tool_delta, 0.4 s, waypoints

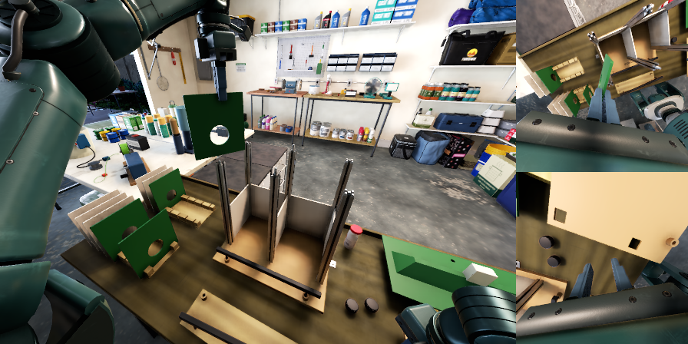R 279 462 82, 0 100 1, 14 1 -99, 34. L -93 55 476, 0 100 0, 50 0 -86, 3. Base. Head 19 31. Camera 571, 0 51 86, 100 0 0

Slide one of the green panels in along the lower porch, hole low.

R500500500 L551617464501500550497 B500500500
